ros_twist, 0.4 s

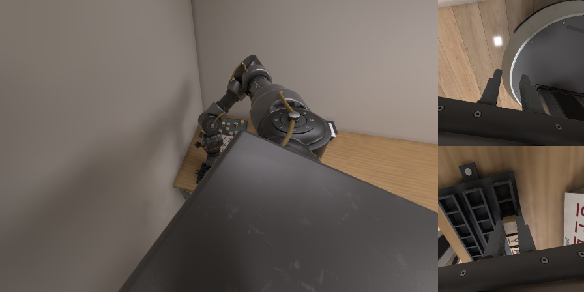R 322 -383 887, 0 0 -100, 35 -94 0, 19. L 73 254 480, 0 0 -100, 0 -100 0, 30. Base. Head -58 53. Camera 90 -63 1572, 32 -51 -79, -85 -53 0

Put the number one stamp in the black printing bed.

right_twist: {linear: {x: -0.001, y: 0.002, z: 0.002}, angular: {x: 0.00, y: 0.00, z: 0.00}}
right_gripper: {position: 0.030}
left_twist: {linear: {x: 0.000, y: 0.000, z: 0.000}, angular: {x: 0.00, y: 0.00, z: 0.00}}
left_gripper: {position: 0.030}
cmd_vel: {linear: {x: 0.000, y: 0.000}, angular: {z: 0.000}}
head: {pan: 0.00, tilt: 0.00}
